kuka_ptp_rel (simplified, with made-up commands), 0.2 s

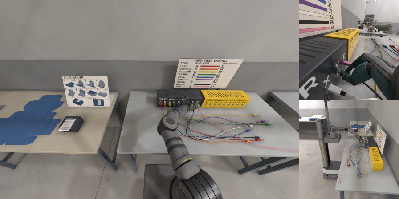R joints -24 93 -71 70 71 19 75, 671 -219 55, 67 -3 -74, -5 -100 -1, 1, tips 13 29 104, 14 47 106, 6 38 52. Torso joints 585. Base. Camera 21 161 761, 71 2 -70, 3 -100 0

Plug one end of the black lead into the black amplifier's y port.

PTP_REL {A1 -0.32, A2 1.47, A3 -1.99, A4 -0.95, A5 -1.10, A6 1.87, A7 3.82}
GRIP(0.0)
